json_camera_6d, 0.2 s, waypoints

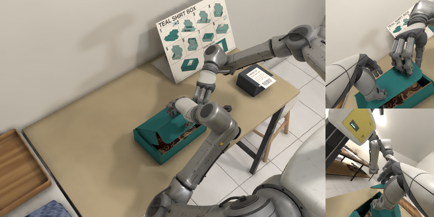R 155 -2 1298, -23 95 20, -26 14 -96, 55, tips 13 15 134, 25 87 136, 6 86 135, -11 88 132. L 71 33 1236, -16 47 87, 61 74 -29, 45, tips 14 -20 134, 25 -81 136, 6 -82 136, -11 -83 131. Base. Camera 1148, 1 -64 -77
{"right": {"position": [0.155, -0.002, 1.298], "rotation": [0.939, 0.272, -0.211, -0.256, 0.141, -0.956], "gripper": 0.055, "thumb": [0.013, 0.015, 0.134], "index": [0.025, 0.087, 0.136], "middle": [0.006, 0.086, 0.135], "ring": [-0.011, 0.088, 0.132]}, "left": {"position": [0.071, 0.033, 1.236], "rotation": [0.775, -0.486, 0.405, 0.612, 0.738, -0.285], "gripper": 0.045, "thumb": [0.014, -0.020, 0.134], "index": [0.025, -0.081, 0.136], "middle": [0.006, -0.082, 0.136], "ring": [-0.011, -0.083, 0.131]}, "base": [0.000, 0.000, 0.000]}

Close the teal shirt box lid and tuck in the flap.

{"right": {"position": [0.155, -0.002, 1.299], "rotation": [0.938, 0.272, -0.216, -0.261, 0.142, -0.955], "gripper": 0.055, "thumb": [0.013, 0.016, 0.134], "index": [0.025, 0.087, 0.136], "middle": [0.006, 0.087, 0.135], "ring": [-0.012, 0.083, 0.131]}, "left": {"position": [0.075, 0.037, 1.254], "rotation": [0.746, -0.507, 0.431, 0.644, 0.714, -0.275], "gripper": 0.046, "thumb": [0.013, -0.020, 0.134], "index": [0.025, -0.081, 0.136], "middle": [0.006, -0.081, 0.136], "ring": [-0.011, -0.083, 0.131]}, "base": [0.000, 0.000, 0.000]}
